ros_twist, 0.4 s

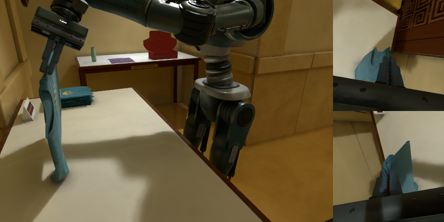R 643 -153 351, 44 -3 -90, -90 2 -44, 7. L 653 280 357, 42 41 -81, 89 -3 45, 4. Base. Camera 623 878 465, -37 -85 -37, -92 40 -1

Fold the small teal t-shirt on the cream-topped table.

right_twist: {linear: {x: -0.108, y: 0.002, z: -0.068}, angular: {x: 0.00, y: -0.04, z: 0.00}}
right_gripper: {position: 0.008}
left_twist: {linear: {x: -0.108, y: 0.003, z: -0.068}, angular: {x: 0.00, y: -0.03, z: 0.00}}
left_gripper: {position: 0.000}
cmd_vel: {linear: {x: 0.000, y: 0.000}, angular: {z: 0.000}}
